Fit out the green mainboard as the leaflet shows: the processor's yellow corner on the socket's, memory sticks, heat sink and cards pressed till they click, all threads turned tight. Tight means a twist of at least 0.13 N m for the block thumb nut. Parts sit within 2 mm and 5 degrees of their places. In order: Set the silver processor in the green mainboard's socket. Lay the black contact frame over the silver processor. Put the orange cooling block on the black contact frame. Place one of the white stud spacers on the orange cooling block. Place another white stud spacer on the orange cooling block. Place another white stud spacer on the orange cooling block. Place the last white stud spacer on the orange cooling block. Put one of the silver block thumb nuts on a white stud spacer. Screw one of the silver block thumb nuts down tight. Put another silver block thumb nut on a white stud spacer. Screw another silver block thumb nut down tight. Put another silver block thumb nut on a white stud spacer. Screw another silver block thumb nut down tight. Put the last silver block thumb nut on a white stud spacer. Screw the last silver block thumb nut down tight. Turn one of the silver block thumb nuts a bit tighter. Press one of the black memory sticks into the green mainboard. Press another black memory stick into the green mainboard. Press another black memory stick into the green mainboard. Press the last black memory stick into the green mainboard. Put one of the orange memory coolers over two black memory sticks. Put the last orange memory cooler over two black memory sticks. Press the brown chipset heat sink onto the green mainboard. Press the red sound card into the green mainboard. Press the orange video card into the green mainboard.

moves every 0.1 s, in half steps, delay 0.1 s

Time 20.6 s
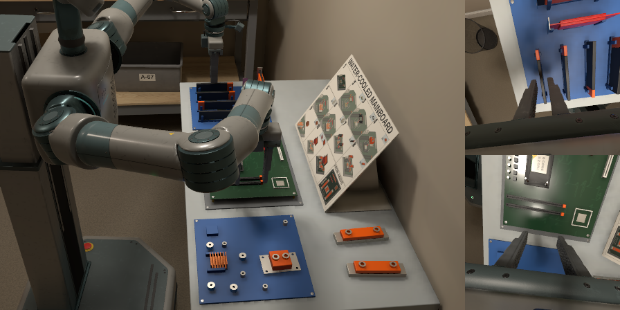C538 R518737515500600501599500512064e489656439 L490741661500600500509500400023e429679721

R543508355
R542508353
R543506355498498501500
R541508356e447526444
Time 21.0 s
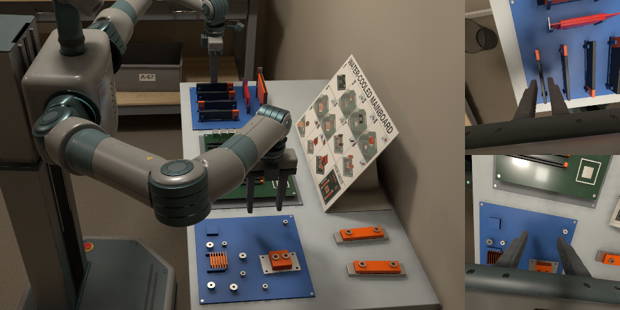C538 R526738490500600501599500513064e478661422 L490741661500600500509500400023e429679721

R540512363e451520453
R536518376499498498500
R526528413
R513536451
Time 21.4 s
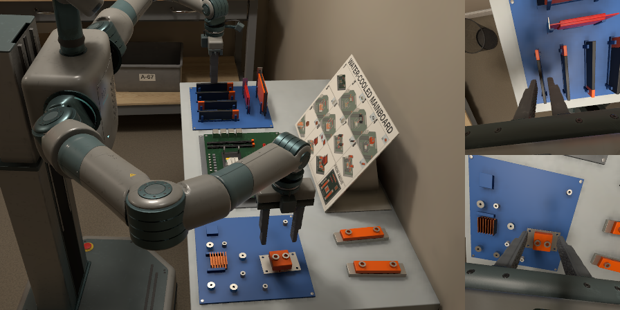C538 R533741466500600501599500515064e468665413 L490741661500600500509500400023e429679721

R505528479
hold
hold
hold
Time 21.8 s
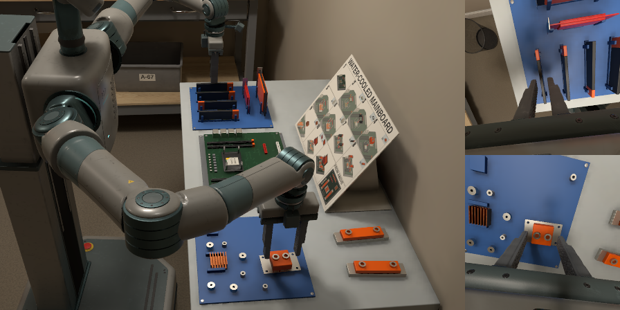C538 R534745462500600500599500515064e467669411 L490741661500600500509500400023e429679721

R498514501
R498528501
R498538501
R497536499
R497526499
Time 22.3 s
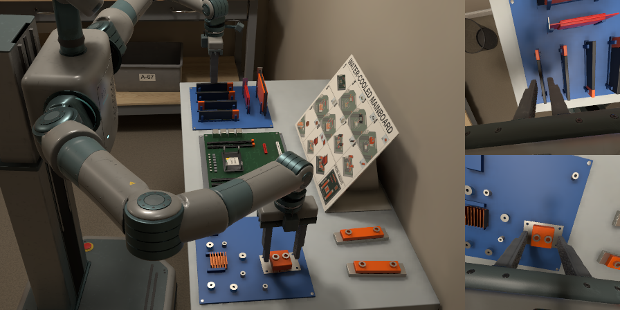C538 R534749462500600500599500515064e467670411 L490741661500600500509500400023e429679721

hold
hold
R498498501500500500478
hold
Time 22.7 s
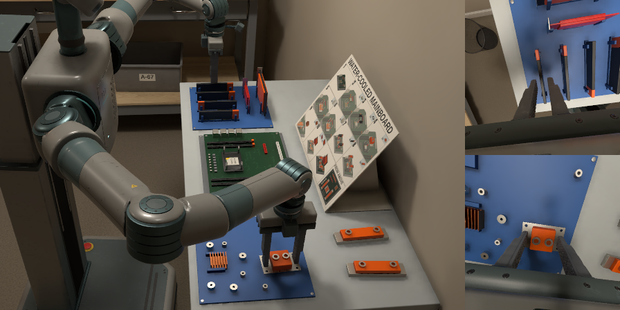C538 R534753462500600500599500515064e467672411 L490741661500600500509500400023e429679721

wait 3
R497498499500500500492
hold
hold
R497472504500498500500
R492448515500492500500
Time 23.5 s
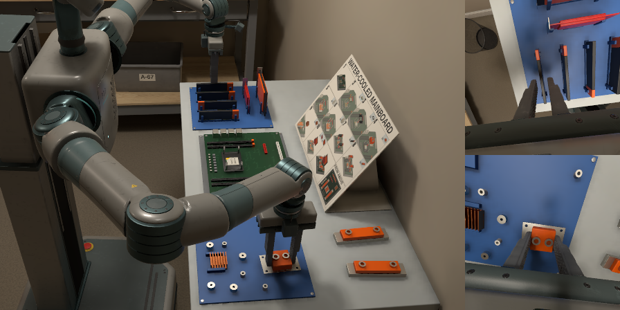C538 R534753462500600500599500515048e467672411 L490741661500600500509500400023e429679721

R482434554500476500500e513466516
R469438594500456500500e529462530
R459454628500442500500e549468547
R454468644500434500500e558472558
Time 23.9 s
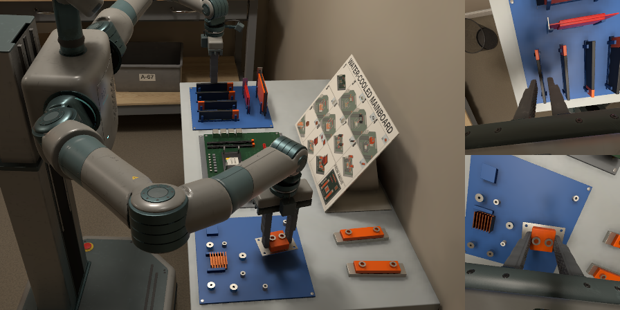C538 R531743473500600500595500532048e469667413 L489741661500600500509500400023e429679721

R452478648500430500500e566476568
R450480649500428500500e567474576
R450480649503428501500e570478586
R449480651501430502500e572480594
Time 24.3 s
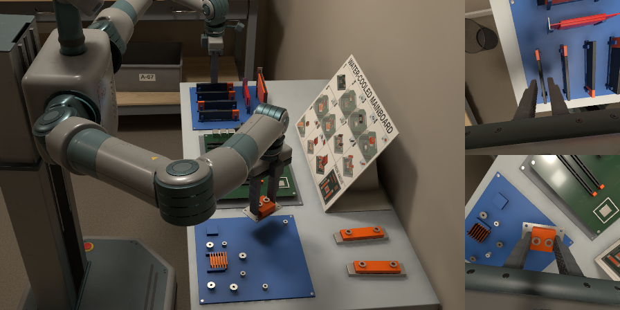C538 R523739499500600499573500568048e480662424 L490741661500600500509500400023e429679721

R451478651503430501500e571480605
R451480651500430500500e570484612
R450480649502430499500e564482622
R450482649502430499500e560486627
